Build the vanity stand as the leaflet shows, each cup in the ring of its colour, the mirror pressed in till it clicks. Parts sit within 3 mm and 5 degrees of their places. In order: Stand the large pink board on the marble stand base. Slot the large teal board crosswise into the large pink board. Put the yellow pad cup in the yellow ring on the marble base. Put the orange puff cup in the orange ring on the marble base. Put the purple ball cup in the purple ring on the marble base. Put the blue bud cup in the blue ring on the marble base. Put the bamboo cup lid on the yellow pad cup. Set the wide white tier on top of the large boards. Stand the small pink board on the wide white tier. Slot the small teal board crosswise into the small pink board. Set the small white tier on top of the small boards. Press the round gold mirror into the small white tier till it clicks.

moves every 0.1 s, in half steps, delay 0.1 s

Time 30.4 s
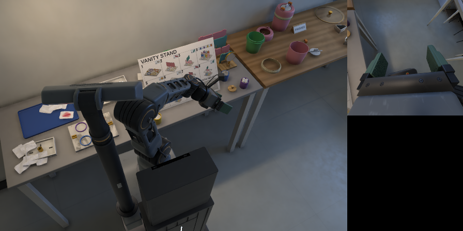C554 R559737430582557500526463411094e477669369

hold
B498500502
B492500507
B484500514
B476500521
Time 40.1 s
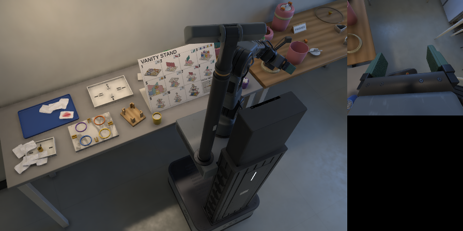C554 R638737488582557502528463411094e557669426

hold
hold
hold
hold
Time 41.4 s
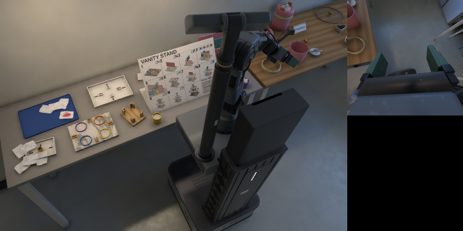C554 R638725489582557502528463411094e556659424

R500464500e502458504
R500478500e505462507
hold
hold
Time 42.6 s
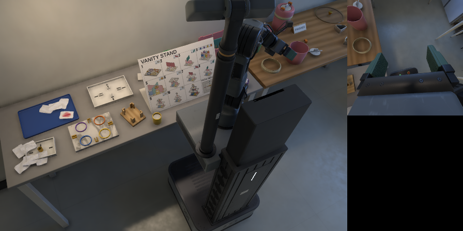C554 R634721496581559504529465411091e561649430

R448540587505496507460
R448540587507496507460
R448540587507498507466
R450540587507498507500
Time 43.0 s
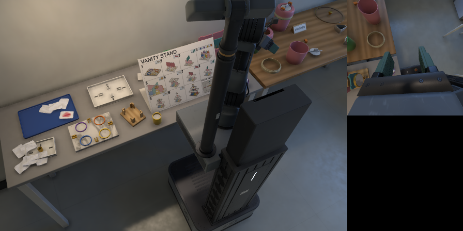C554 R623730515578562508532471410055e567649446

R450540587507496507500
R448540587507496507500
R448540589507496507500
R450540589507496507500
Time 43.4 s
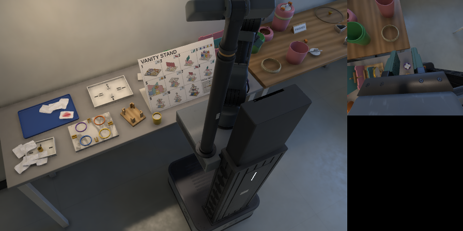C554 R611738534575565512535476409030e568652463

R450540587507496509500
R448540587507496509500
R448540589507498507500
R450538587507498507500
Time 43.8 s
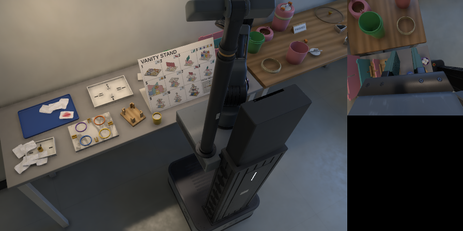C554 R600747553571568517538483409030e565660479

R450540589507496507500
R450538587507496507500
R448538589507496507500
R450538587507496507500
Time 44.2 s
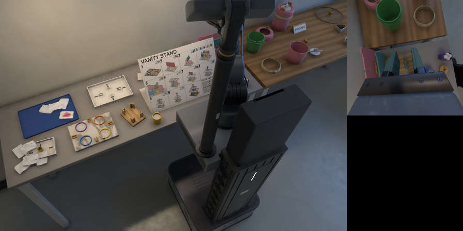C554 R589756572568571521540489409030e561671494

R450540587507496507500
R452538587507496507500
R452536583505496507500
R462530570506498505500
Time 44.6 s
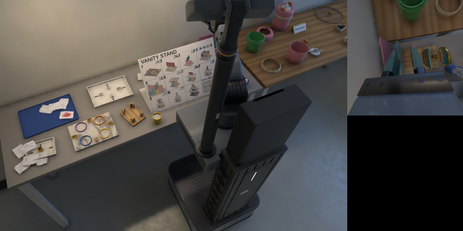C554 R578764591564573526543495410030e556686505

R470524555506498503500
R482512534504498502500
R492506519502498502500
R499502510
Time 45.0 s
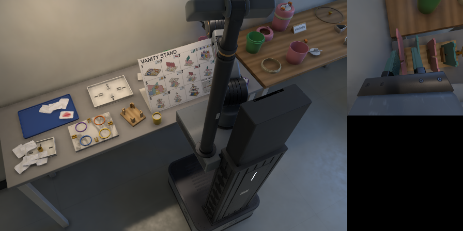C554 R571769602561574529544499410030e553700512

hold
hold
hold
hold
R495518508502500500500
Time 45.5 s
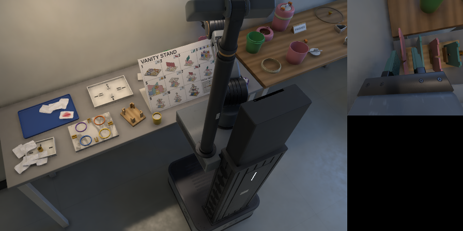C554 R571770604561574529544500410030e553701512

R490536513
R491548511
R495550506
R500538502
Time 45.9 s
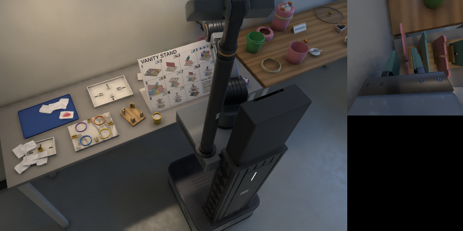C554 R569776606561574530544500410030e552707514

R500522502
R500508500
hold
hold
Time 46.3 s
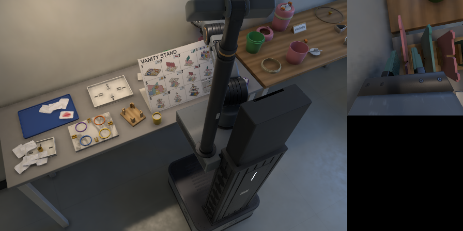C554 R569782606561573530544500410030e552712515

hold
R500500500
hold
hold
R500500500502500500470
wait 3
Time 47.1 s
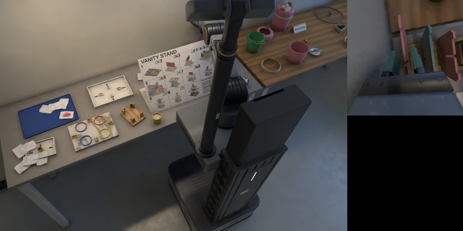C554 R569782606561573531544501410030e552711515

hold
hold
hold
hold
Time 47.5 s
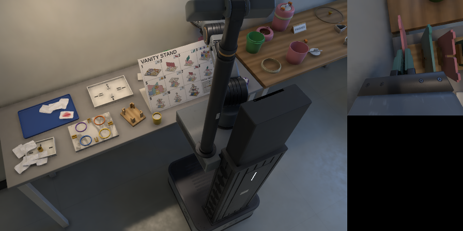C554 R569782606561573531544501410005e552711515

R500490500
R500474500
R500454500
R500436500
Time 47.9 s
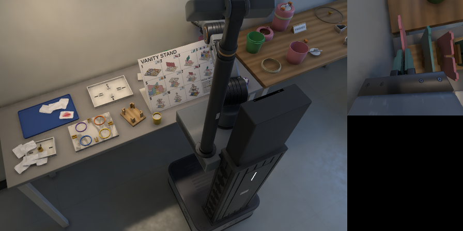C554 R569780606561573531544501410005e552709514

R491428491500496500500
R477430475500492500500
R458434461500486500500
R441440451500480500500
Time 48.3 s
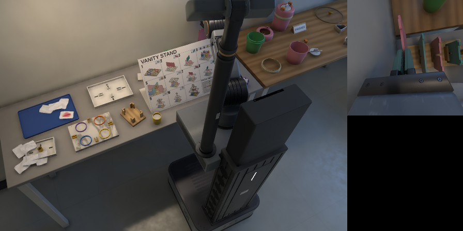C554 R568767605560573532546501411004e551697510

R430448444500476500500
R420454439500474500500
R415462436500470500500
R411470436500468500500
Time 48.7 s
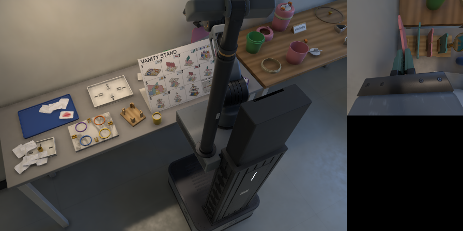C554 R552754592553573543562502421004e547679498

R408478437500468498500
R406484439500470498500
R404490441500468500500
R402492441500466500500
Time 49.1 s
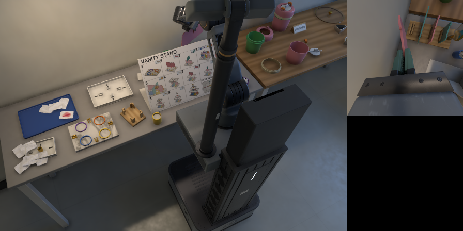C554 R532749578542572555578501438004e542668486

R404496441500468500500
R402498443500470500500
R400500443498468500500
R402498443498468500500
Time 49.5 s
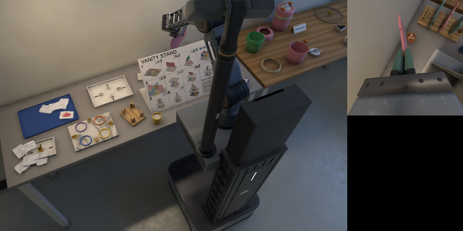C554 R511747565528572564591501459004e538664477

R402500443498470502500
R400500445498472502500
R398500444498470500500
R398500444500470500500
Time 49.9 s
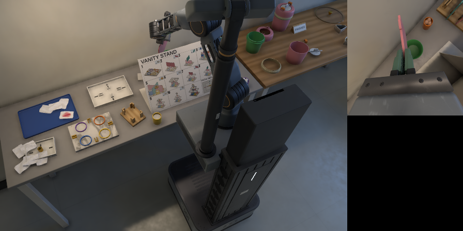C554 R489747553513573567598501480004e532663471

R398498444500470500500
R399498447500470502500
R399496446500468502500
R397494446502466502500
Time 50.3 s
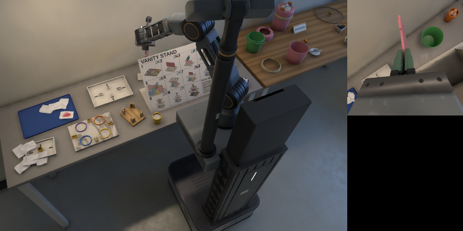C554 R467747540497573569600501503004e526664466

R400492445504464502500
R406490441506462505500
R415492436506462505500
R421500435504462502500
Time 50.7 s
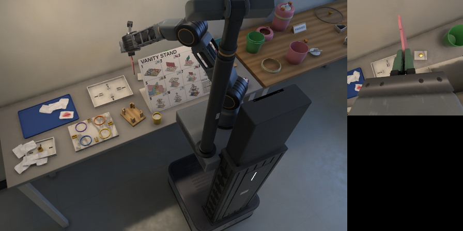C554 R445746528478571567596502529004e520667462

R427510433504460502500
R437516435504462502500
R445518433504462500500
R447522432502460500500
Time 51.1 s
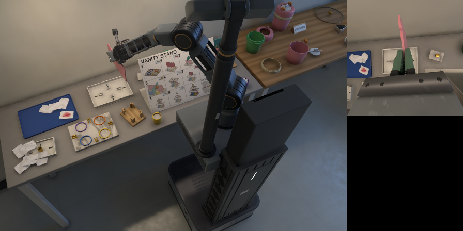C554 R429747514458568560583502555004e516668458

R451526430500460500500
R457526431500462500500
R460528427500462498500
R462528427500462498500
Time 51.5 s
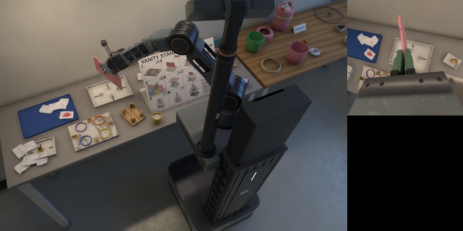C554 R418752499443567547564501577004e513671455

R464528428500462498500
R468528428500462498500
R472526430500462498500
R477524435498464498500
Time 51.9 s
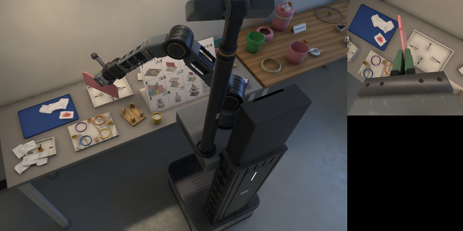C554 R410759483433568529539499592004e509674452

R480520441498470498500
R485516454500476498500
R490510465500482500500
R493508471500484502500
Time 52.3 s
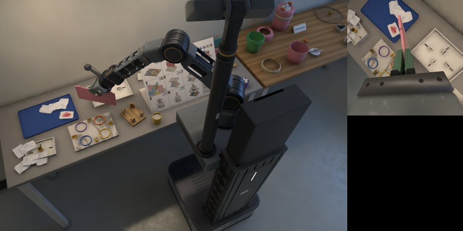C554 R405763470429570513517499599004e506677451

R493510471500484502500
R494512467500482500500
R491516453500474498500
R491522437500466498500
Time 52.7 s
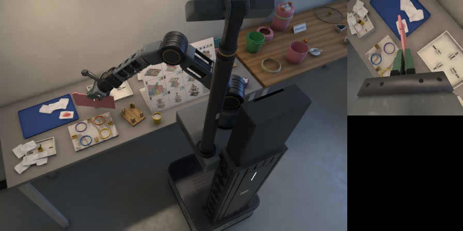C554 R404766463428570504505499600004e504679450

R492526431500464496500
R493524433500462496500
R497522439500466498500
R498518445500470498500
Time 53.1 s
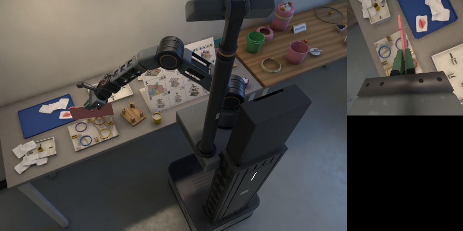C554 R402771449432572486478498598004e501683447

R499516452500474496500
R500514462500478498500
R501510474500486498500
R500506484500492498500
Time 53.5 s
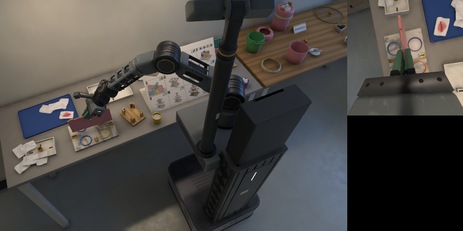C554 R401775439437573473459498591004e498686445

R499502492
hold
hold
hold
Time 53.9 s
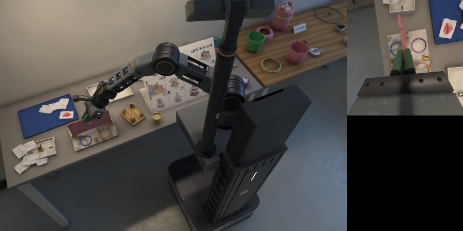C554 R401776436439574471456499590004e498687445

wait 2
R498504502498500502500
R496508504
R498512502
R500510500
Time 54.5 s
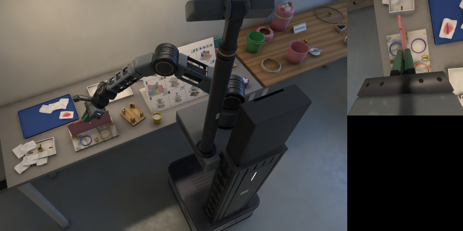C554 R400777437438573470456499590004e497688445

R500510500
R500510500
R502510500
R500510500
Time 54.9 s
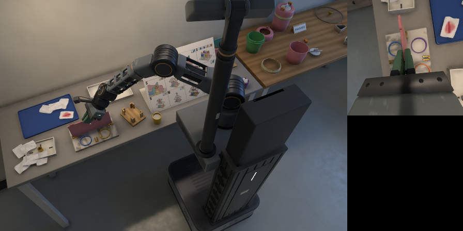C554 R400780437438573470456499590004e496690445

R500510500
R500508500
R502502500
R502500500
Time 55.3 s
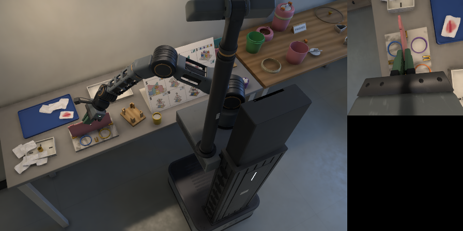C554 R400781437438573470456499590005e496691445

hold
R500500500
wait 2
R500500500500502500525
hold
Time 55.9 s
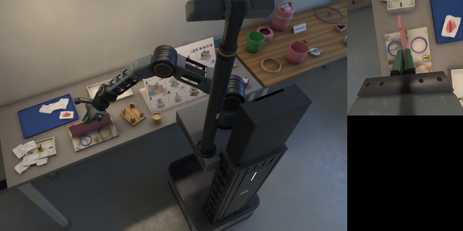C554 R401781437438573470456499590004e496691445

hold
hold
hold
R500500500
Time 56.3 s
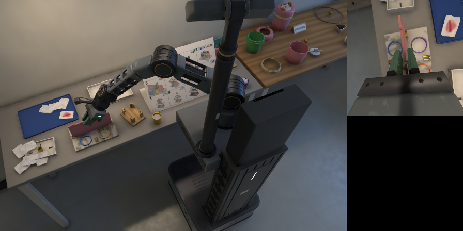C554 R401781437438573470456499590020e496691445

hold
hold
R500492500
R500472500
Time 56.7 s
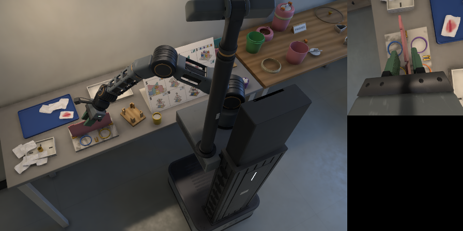C554 R401781437438573470456499590029e496691445

R503450508500502498500
R507440529500508498500
R512438552500514498500
R518438572500522498500
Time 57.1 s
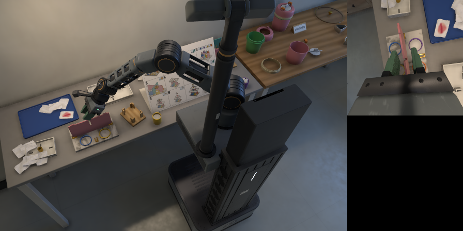C554 R401770441438573473460500592029e499685446

R522438587500528500500
R528442592500530500500
R531446598500534500500
R533452600498536502500
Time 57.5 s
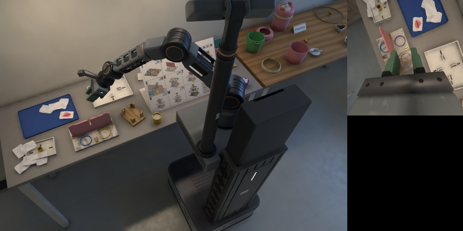C554 R407757459433573486480500598029e508675451

R537456603498538504500
R541462603499538506500
R543466603501538506500
R547470604499538506500
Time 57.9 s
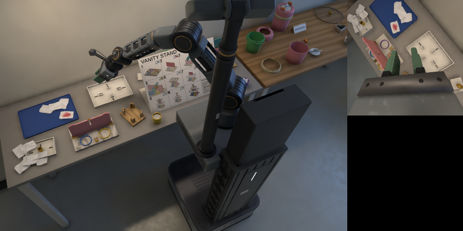C554 R415748482430571505508501600029e516668455

R549472602499538506500
R553476601501538506500
R557480599501538508500
R562486597499538506500
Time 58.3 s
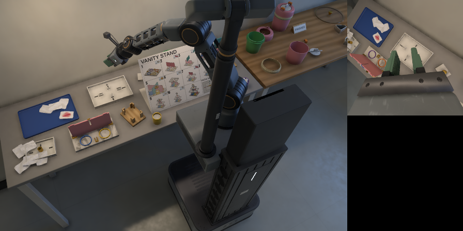C554 R425743501430568522532502595029e524663459

R566492596501538506500
R570498592502538504500
R579504589500540502500
R583512584500540500500
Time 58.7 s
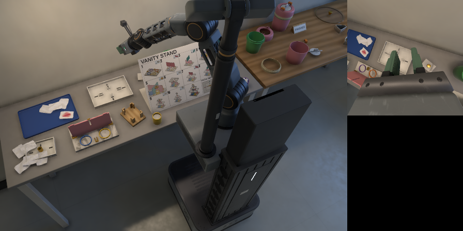C554 R441741524437564544560505579029e529661463

R588518578500538498500
R591522572498538496500
R593524567498538496500
R594526563498538496500
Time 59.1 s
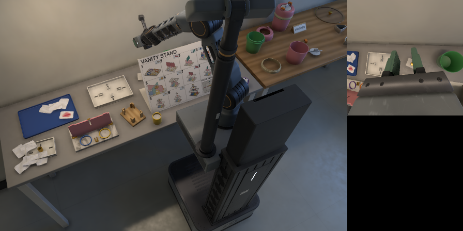C554 R461744541453566559581505559029e534660466

R594526559496538496500
R596526557496540496500
R593524553496540496500
R593524551496538496500
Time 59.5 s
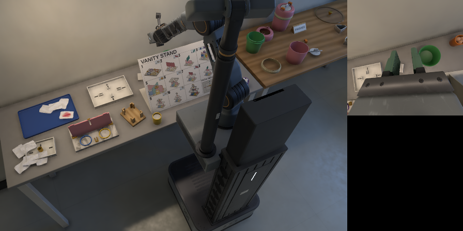C554 R479749553471568568593504536029e537661471

R591524548496538498500
R591522546496538498500
R590520544498538498500
R590520542498538498500
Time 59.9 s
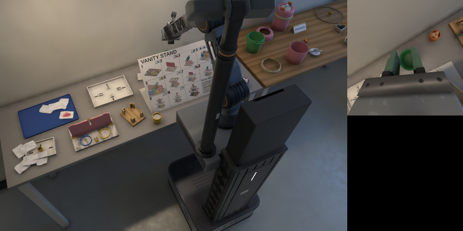C554 R499754563493570571600502508029e539663476

R590520538496540498500
R586518538496540498500
R585518536498538498500
R585516534498538498500
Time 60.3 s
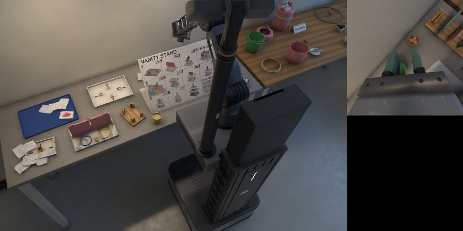C554 R521759573517572567597501475029e541666483

R585516532498538498500
R581516531498538500500
R579516529500540500500
R576516527500538500500
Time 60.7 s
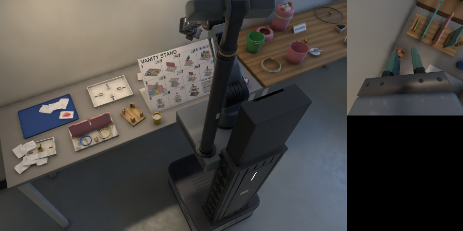C554 R539763580535573559586500449029e545671490

R574516524500538500500
R570516522498538500500
R564516519500540500500
R557514514500538502500
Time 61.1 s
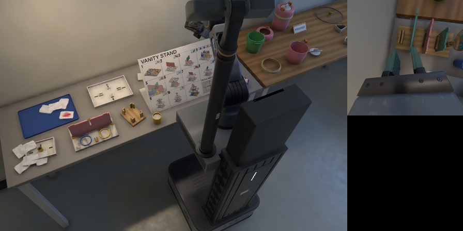C554 R555766585550574545568500426029e548677497

R551516512500534502500
R543516511500528500500
R533516510500520500500
R521512508500514500500
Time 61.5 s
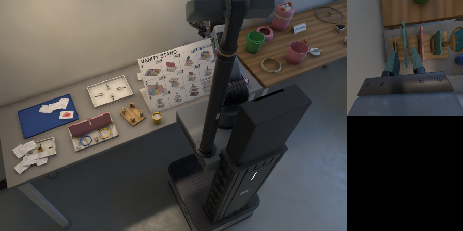C554 R565770588559574532548500412029e551684503

R511510507500508500500
hold
R502502500
hold
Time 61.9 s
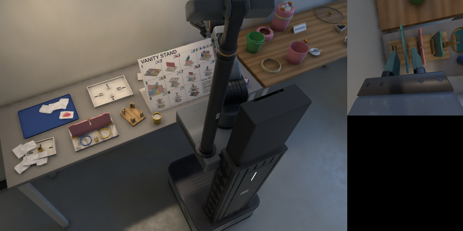C554 R567771589560575529543500410029e551688506

hold
hold
R498516504
R497534506500498502500
R498546504
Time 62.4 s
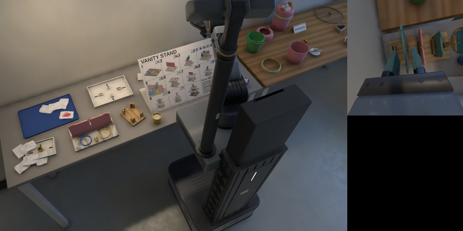C554 R568773589560575529544500410029e551688506

R500546500
R500534502
R500520502
hold
